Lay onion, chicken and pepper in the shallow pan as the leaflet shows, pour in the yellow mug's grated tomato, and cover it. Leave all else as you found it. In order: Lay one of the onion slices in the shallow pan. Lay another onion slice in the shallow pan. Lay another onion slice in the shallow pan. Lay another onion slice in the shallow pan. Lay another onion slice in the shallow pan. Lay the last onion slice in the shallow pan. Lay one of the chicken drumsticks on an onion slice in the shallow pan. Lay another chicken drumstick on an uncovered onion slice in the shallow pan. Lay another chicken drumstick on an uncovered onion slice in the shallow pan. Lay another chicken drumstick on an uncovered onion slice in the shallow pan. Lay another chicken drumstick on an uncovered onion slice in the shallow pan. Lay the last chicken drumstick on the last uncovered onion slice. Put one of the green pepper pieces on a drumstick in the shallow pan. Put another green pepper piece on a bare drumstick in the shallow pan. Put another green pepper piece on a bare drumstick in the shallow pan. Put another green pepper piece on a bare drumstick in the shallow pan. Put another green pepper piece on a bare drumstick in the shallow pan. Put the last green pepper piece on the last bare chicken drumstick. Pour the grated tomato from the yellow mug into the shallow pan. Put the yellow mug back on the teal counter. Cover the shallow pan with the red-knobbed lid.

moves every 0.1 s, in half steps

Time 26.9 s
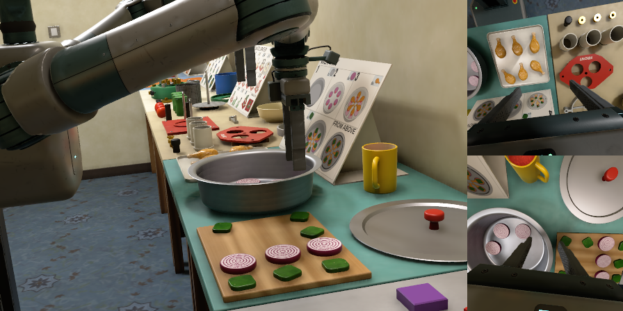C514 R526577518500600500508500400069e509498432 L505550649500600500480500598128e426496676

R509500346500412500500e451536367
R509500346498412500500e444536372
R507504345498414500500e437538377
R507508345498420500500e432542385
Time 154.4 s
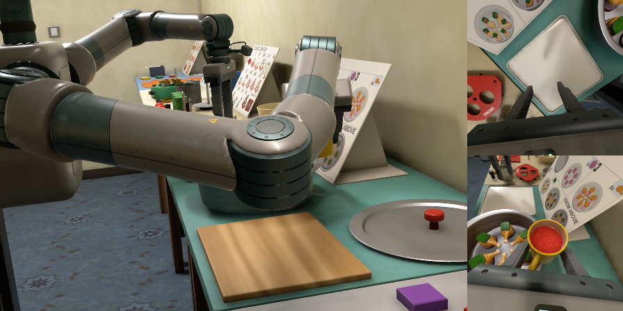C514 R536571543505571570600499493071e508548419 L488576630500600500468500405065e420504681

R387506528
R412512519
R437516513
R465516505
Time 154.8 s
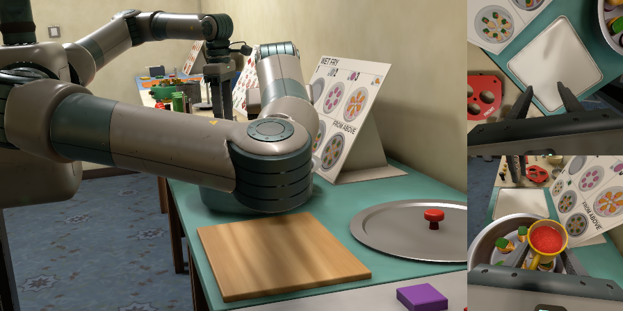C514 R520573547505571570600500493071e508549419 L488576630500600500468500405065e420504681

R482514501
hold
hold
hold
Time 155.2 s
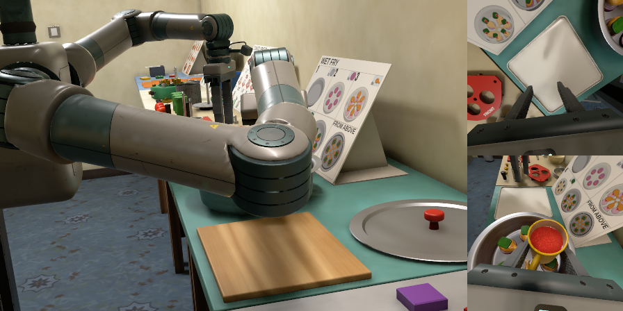C514 R518575547504571570600500494071e507550419 L488576630500600500468500405065e420504681

hold
R502496500500488488500
R508494503500474474500
R515490510498458457500
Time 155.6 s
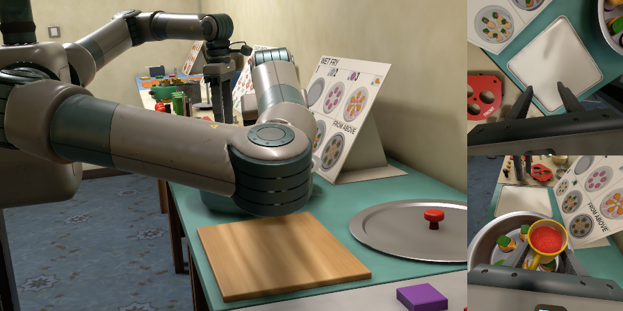C514 R519575548504571570600494500071e507550419 L488576630500600500468500405065e420504681

R520488515498446445500
R521486523502438436500
R516488531504436432500e508500517
R511490532509444437500e504508515
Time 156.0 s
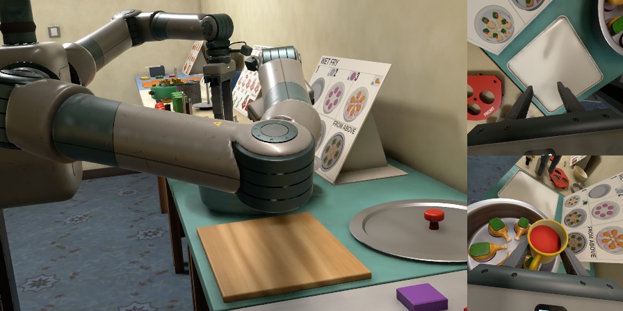C514 R522573552504569572587461532071e509550422 L488576630500600500468500405065e420504681

R506490529512452445500e499514504
R501490522513462455500
R499490520514468460500
R498488516514474464500
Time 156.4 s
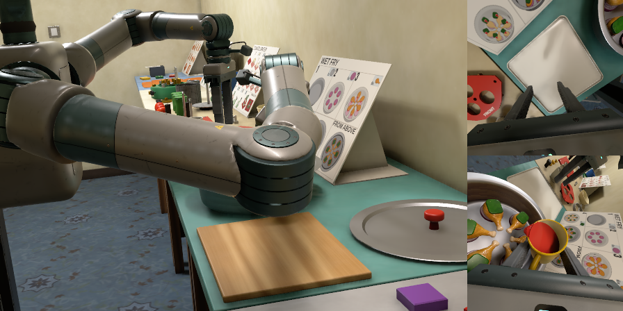C514 R523572556505562578561436547071e509552423 L488576630500600500468500405065e420504681

R496488516514476464500
R494488511514476464500
R492488511514476464500
R493488509514476464500
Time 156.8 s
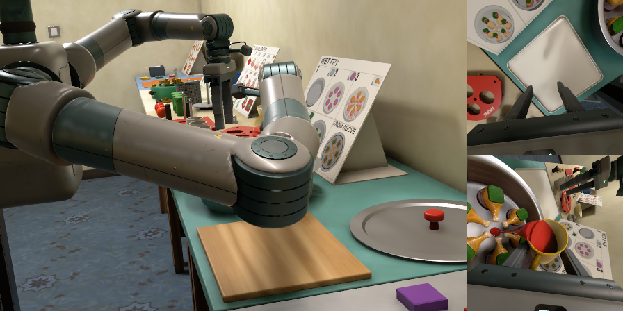C514 R523571559506555583539422549071e507556421 L488576630500600500468500405065e420504681

R493490509514478464500
R491490507514480464500
R491492507514480464500
R489492504514482464500
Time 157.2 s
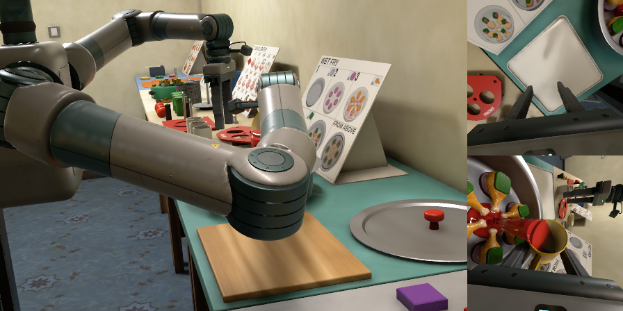C514 R522570561506547588515412546071e506559420 L488576630500600500468500405065e420504681

R487494504514482464500
R488494502512484461500
R486496500512484461500
R486494500512484461500
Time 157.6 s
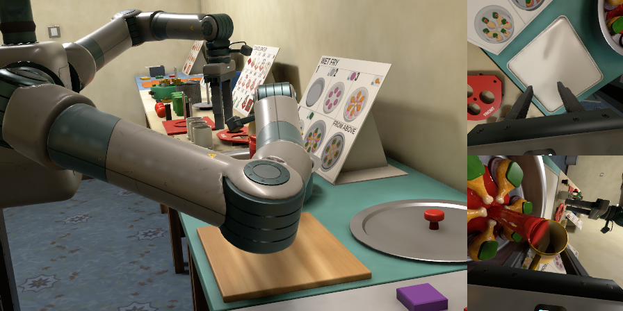C514 R520569562506539592490409539071e503562418 L488576630500600500468500405065e420504681

R486492498512484461500e488510484
R484486498512486459500e490506486
R482476495515486456500e489502482
R479466495516486450500
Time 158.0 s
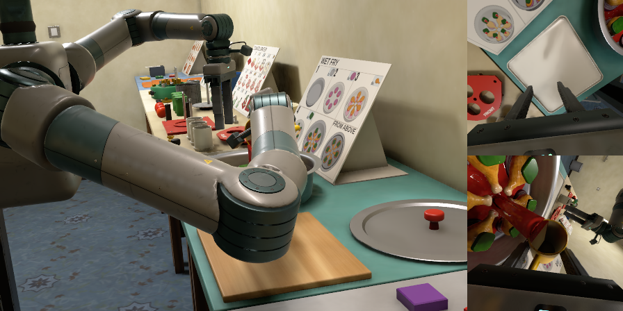C514 R518567561506530595465411530071e501564415 L488576630500600500468500405065e420504681

R477456492517484442500
R471452492514484433500
R471454490513484427500
R473466490508486432500
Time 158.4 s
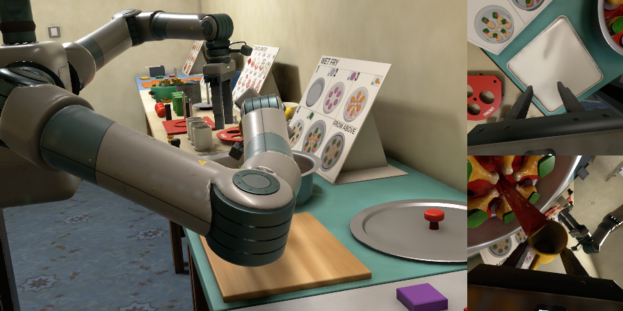C514 R514561560506520598437425520071e500563411 L488576630500600500468500405065e420504681

R477480492505490442500
R482488495502492460500
R488494498500496474500
hold
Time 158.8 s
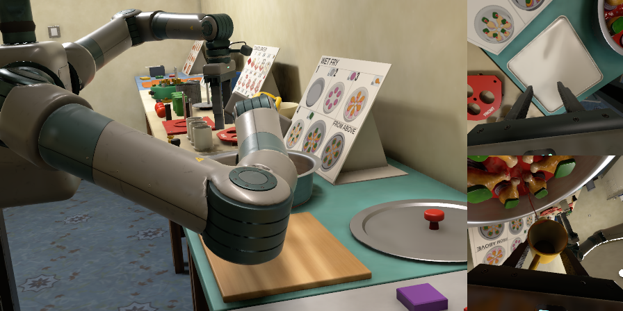C514 R511557559506515599414450513071e499561410 L488576630500600500468500405065e420504681

hold
hold
hold
hold
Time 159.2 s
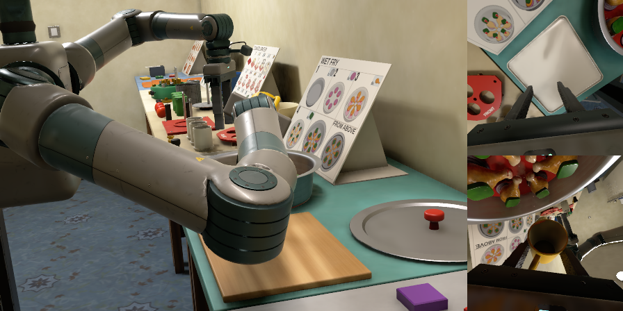C514 R511557559506516599413452513071e499562410 L488576630500600500468500405065e420504681

hold
hold
hold
hold
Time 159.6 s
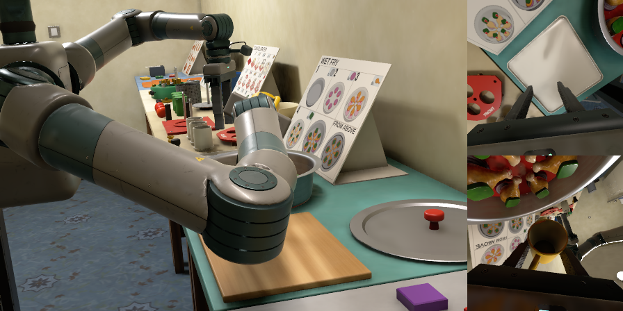C514 R511557559506516599413452513071e499562410 L488576630500600500468500405065e420504681

hold
hold
hold
hold
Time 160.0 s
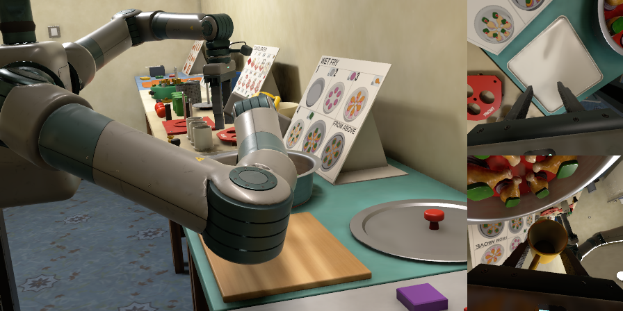C514 R511557559506516599413452513071e499562410 L488576630500600500468500405065e420504681

hold
hold
hold
hold
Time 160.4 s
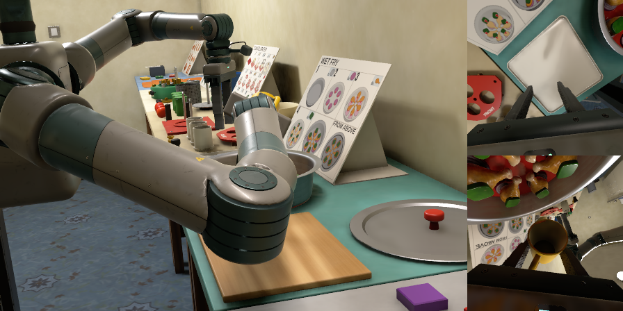C514 R511557559506516599413452513071e499562410 L488576630500600500468500405065e420504681

hold
R502500498500502516500
R510504501501506536500
R521520505496512564500e506510515
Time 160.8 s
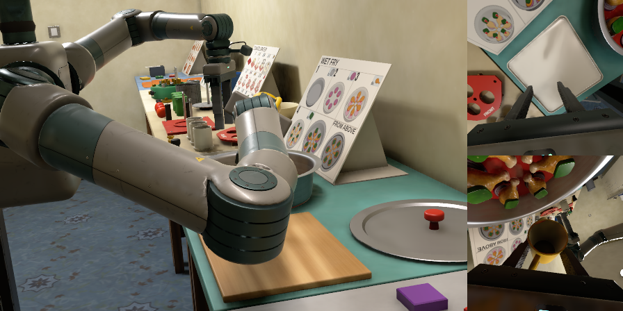C514 R511558559506516598418445514071e499562410 L488576630500600500468500405065e420504681

R531538509491518588500e510514526
R535554509483524603500e515510533
R535560509474530607500e522504540
R534546503470536607500e528486543
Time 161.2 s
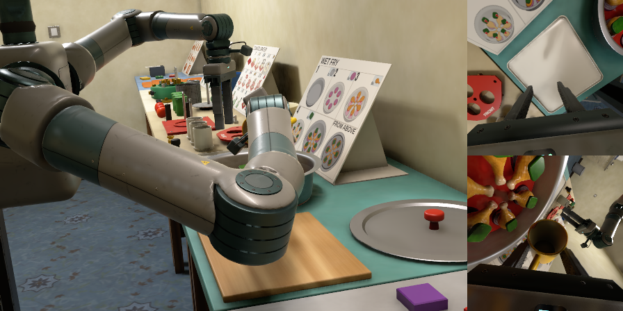C514 R517566561506529596461412529071e501564414 L488576630500600500468500405065e420504681

R529526496468542606500e532470541
R526514486466550604500e533458537
R520514477467554602500e529454533
R513516466467560598500e524452526
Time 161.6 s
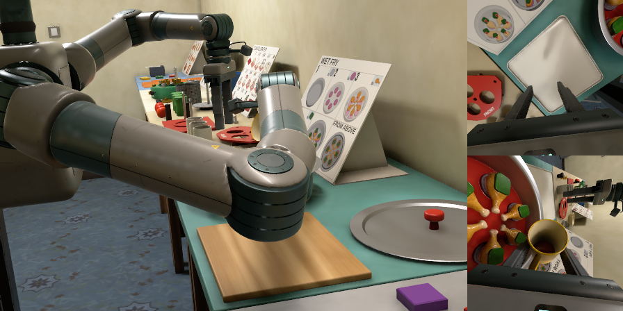C514 R522570560506551586528416547071e506558421 L488576630500600500468500405065e420504681

R504516458468566594500
R495514451472572593500
R487510450478576590500
R480508455489578587500
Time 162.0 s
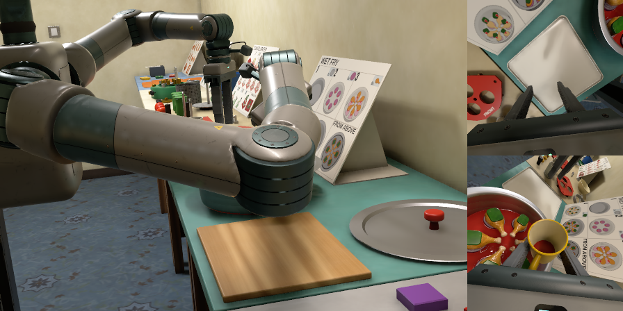C514 R522573553505568573582456536071e509551422 L488576630500600500468500405065e420504681

R477506464496576580500
R488496472500564565500
R511484479503548547500
R560478477502528527500
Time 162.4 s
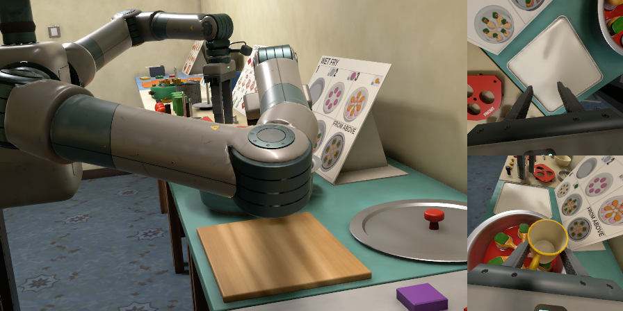C514 R521573547505571570600494499071e507551420 L488576630500600500468500405065e420504681

R604480469
R633488459e502488500
R644494455e505490507
R647502461
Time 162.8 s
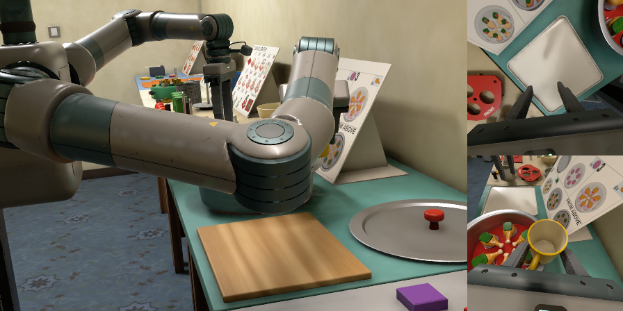C514 R540571542504571570600500494071e508549419 L488576630500600500468500405065e420504681

R647510475
R639530503
R626554525
R596582535
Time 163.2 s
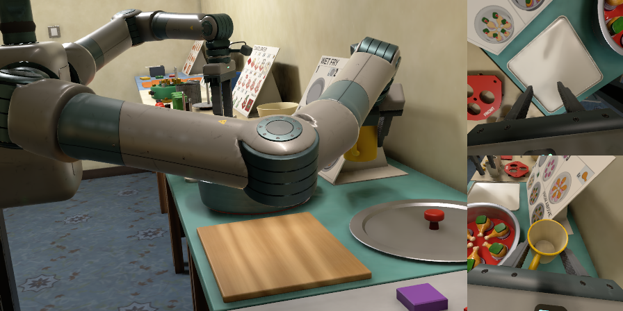C514 R565575541503571571600501495071e511550429 L488576630500600500468500405065e420504681

R566600532
R536592519
R515570510
R502544502
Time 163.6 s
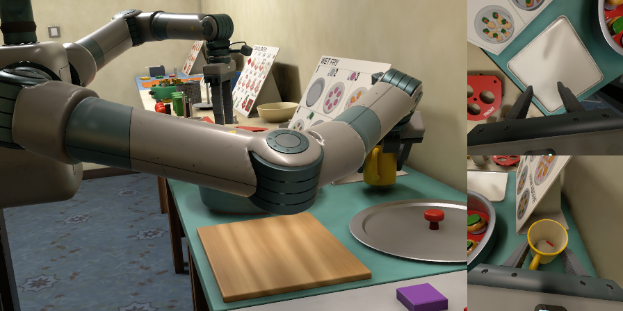C514 R574590545504571570600500494071e512557436 L488576630500600500468500405065e420504681

R498526500
hold
hold
hold
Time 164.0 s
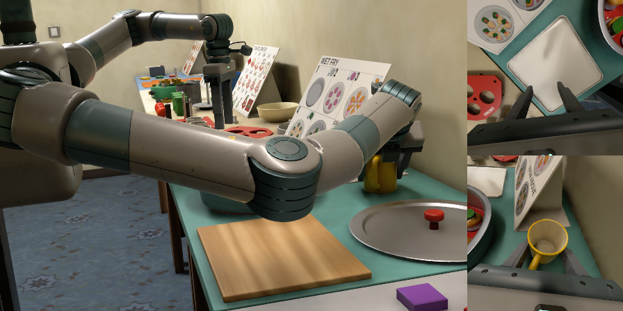C514 R574594545505571570600499494071e512559436 L488576630500600500468500405065e420504681

R498498500500500500533
hold
hold
hold
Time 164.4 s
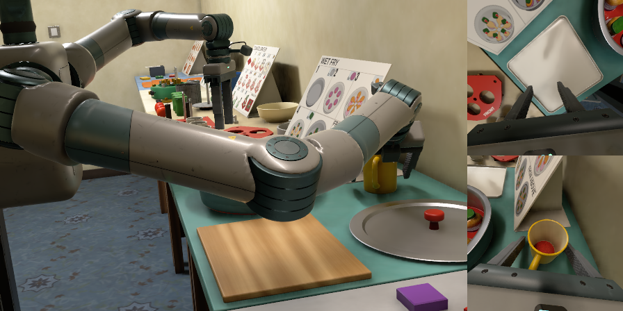C514 R574594545505571570600500494104e512559437 L488576630500600500468500405065e420504681

R499496496
R496484483
R495466467
R494440443
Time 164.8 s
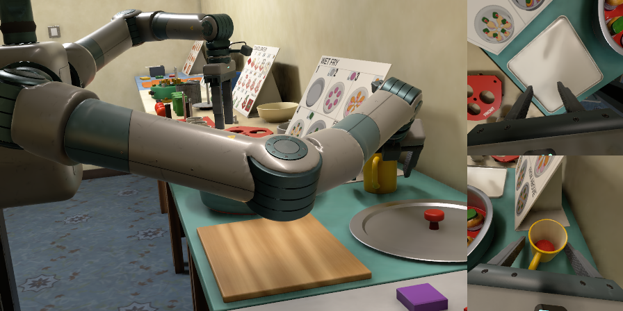C514 R573592543505571570600499494104e512558435 L488576630500600500468500405065e420504681

R494420420
R494408402
R496412388496500501500
R505446373475498502500
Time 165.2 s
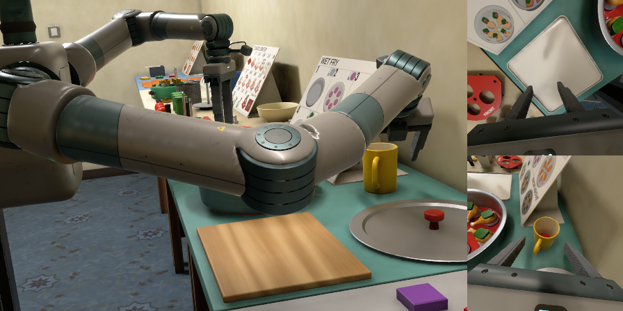C514 R573580531505571570600499493104e509551424 L488576630500600500468500405065e420504681

R517488359451498505500
R526526350424500507500
R531542349410500507500
R532542353406500506500
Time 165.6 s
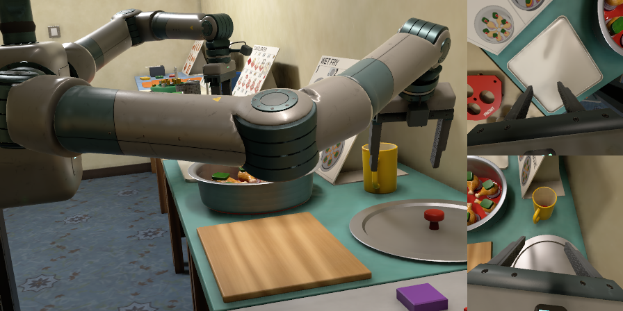C514 R577580504503591541600500494104e511538424 L488576630500600500468500405065e420504681

R529536363414500505500
R522526392437502505500
R515518423461502502500
R509512453
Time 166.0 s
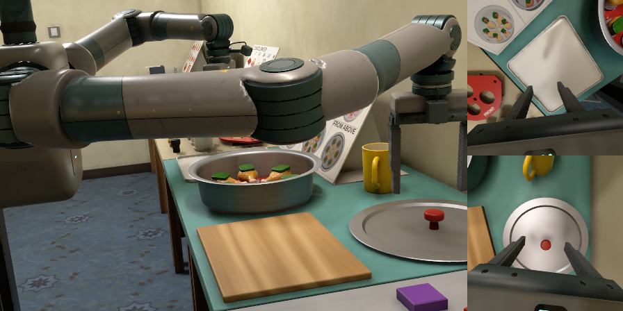C514 R581585486500600505600500494104e514531432 L488576630500600500468500405065e420504681

R504506472
R502502486
hold
hold
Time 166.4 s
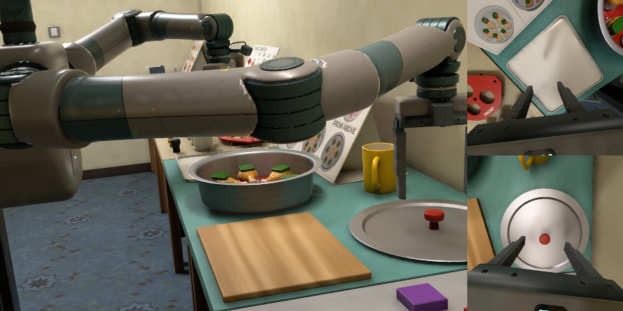C514 R582586482500600500600500494104e514531432 L488576630500600500468500405065e420504681

hold
hold
hold
hold
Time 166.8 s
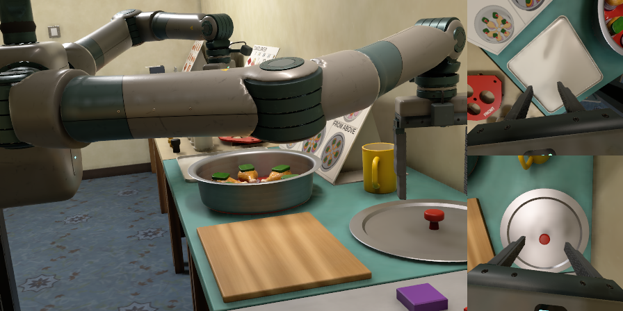C514 R583586482500600500600500494104e514531432 L488576630500600500468500405065e420504681

R496498499
hold
hold
hold
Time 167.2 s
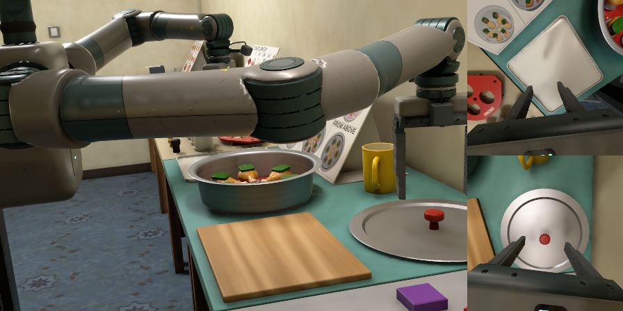C514 R582586482500600500600500494104e514531432 L488576630500600500468500405065e420504681

R496522499500500500460
R494546499500500500460
R494560499500500500463
R496558497
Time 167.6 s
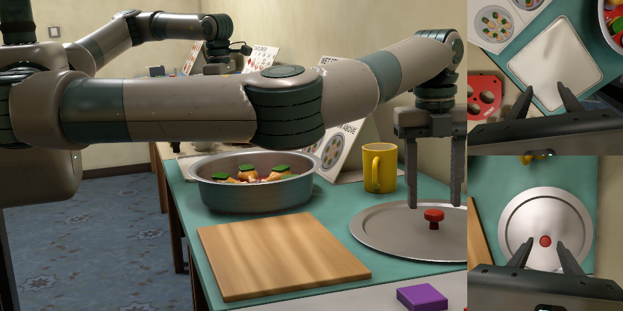C514 R582592482500600500600500494061e514534431 L488576630500600500468500405065e420504681

R498542498
R498526498
R498512500
hold
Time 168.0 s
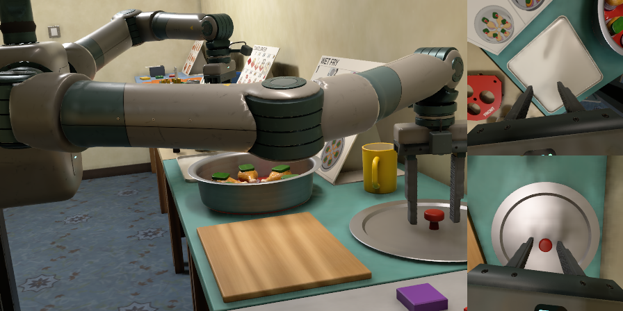C514 R582598482500600500600500494061e514537431 L488576630500600500468500405065e420504681

hold
hold
R498498500500500500462
hold
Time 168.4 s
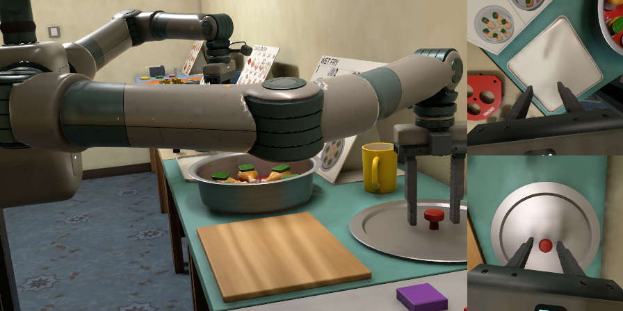C514 R582598482500600500600500494056e514537431 L488576630500600500468500405065e420504681

hold
hold
R498494498
R498478498
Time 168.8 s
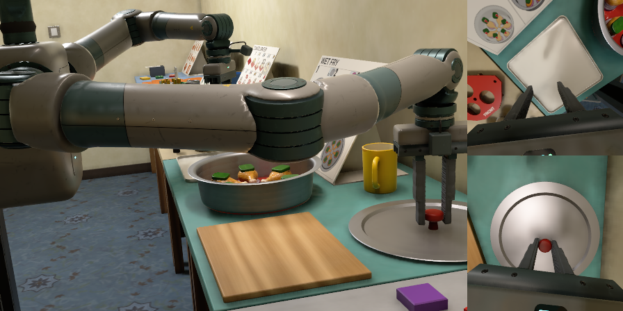C514 R582598482500600500600500494033e514537431 L488576630500600500468500405065e420504681

R498456500
R496422501
R491394505
R478376515
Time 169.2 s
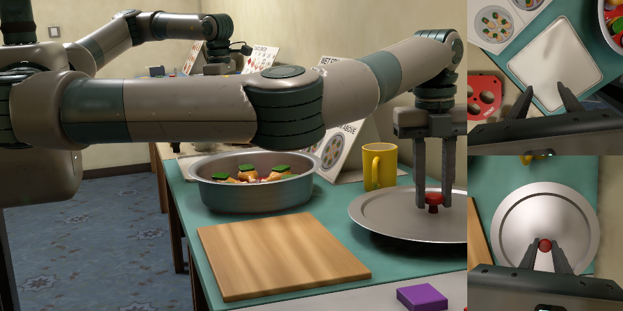C514 R582588482500600500600500494033e514532431 L488576630500600500468500405065e420504681

R461374531
R435398553e495436503
R412430572e496444501
R397464584
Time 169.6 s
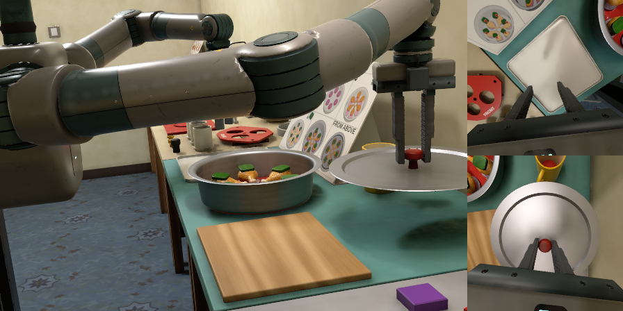C514 R573570490501600500600499493033e513521431 L488576630500600500468500405065e420505681

R388484588
R385496592
R385498592
R385500594e507478531
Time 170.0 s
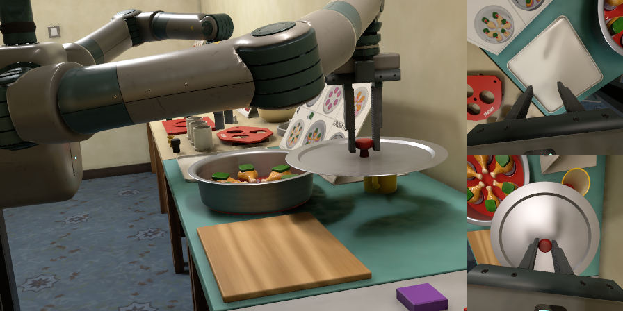C514 R554568505501600500600499493033e513519432 L488576630500600500468500405065e420505681

R383500594e508470540
R383498594e509472546
R383500594e513482561
R385500594
